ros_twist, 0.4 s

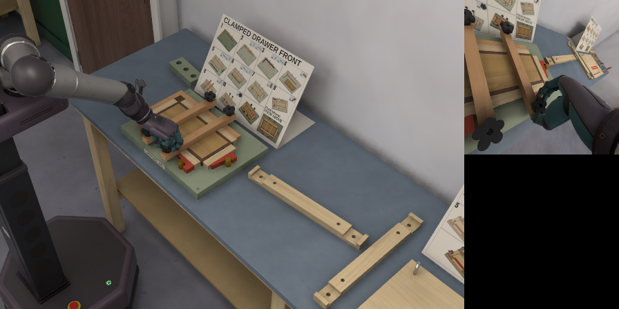R 317 -334 98, 1 0 -100, 64 -77 0, 32, tips 16 19 124, 24 67 126, 7 66 125, -10 43 56, -22 42 51. Base. Camera -448 -1491 1440, 47 53 -71, 74 -67 0

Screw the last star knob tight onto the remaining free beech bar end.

twist: {linear: {x: -0.001, y: -0.002, z: 0.002}, angular: {x: 0.00, y: -0.02, z: -1.40}}
gripper: {position: 0.017}
thumb: {thumb_x: 0.000, thumb_y: 0.000, thumb_z: 0.000}
index: {index_x: 0.000, index_y: 0.000, index_z: 0.000}
middle: {middle_x: 0.000, middle_y: 0.000, middle_z: 0.000}
ring: {ring_x: 0.000, ring_y: 0.000, ring_z: 0.000}
little: {little_x: 0.000, little_y: 0.000, little_z: 0.000}
cmd_vel: {linear: {x: 0.000, y: 0.000}, angular: {z: 0.000}}
